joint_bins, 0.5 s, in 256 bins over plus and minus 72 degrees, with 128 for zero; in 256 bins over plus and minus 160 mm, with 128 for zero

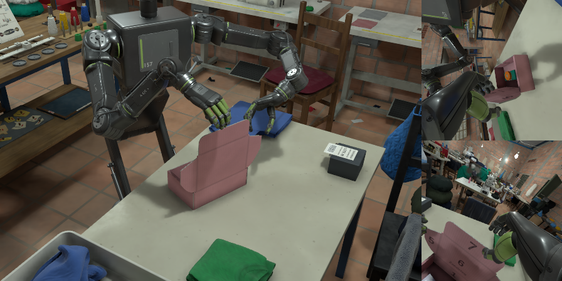R joints 55 14 -36 108 32 -86 35, 549 -3 330, 22 28 -93, 90 30 31, 44, tips 15 17 124, 21 76 125, 4 76 125, -13 77 122, -28 79 110. L joints 71 60 -77 89 134 -66 -135, 495 198 212, 50 -49 -71, 70 71 0, 42, tips 15 -18 124, 21 -75 125, 4 -75 125, -13 -76 122, -27 -78 109. Torso joints 437. Base. Camera 1605 -667 1059, -72 43 -54, 50 86 2

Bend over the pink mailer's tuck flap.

117 131 125 130 122 138 127 63 129 135 127 128 123 128 128 124 128 128 122 128 128 124 128 123 119 128 121 125 132 126 63 128 123 128 128 134 128 128 134 128 128 135 128 128 133 128 128 128 128 128
